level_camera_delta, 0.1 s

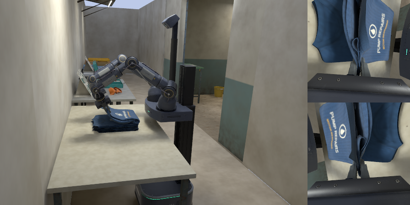R -390 542 1970, 47 88 -3, -86 45 -24, 8. L -320 547 1757, 36 86 36, 86 -46 24, 8. Base. Camera 706, 1 26 97, 100 -4 0

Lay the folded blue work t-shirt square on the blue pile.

R489513498501500497498 L490512497501500496498
